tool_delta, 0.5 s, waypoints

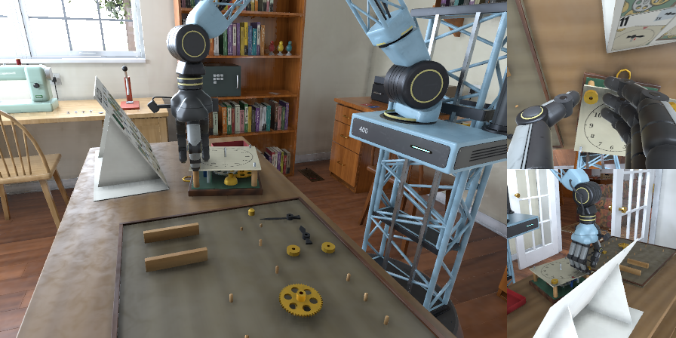R -147 293 790, 1 100 0, -20 0 98, 37, tips 0 -31 176, 30 29 178, 0 29 178, -30 29 178. Base. Camera 396, 1 38 93, 100 -2 0

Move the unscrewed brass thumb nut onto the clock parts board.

R500498502500500554471t500513498i500490499m500490499r500492499 B500500500
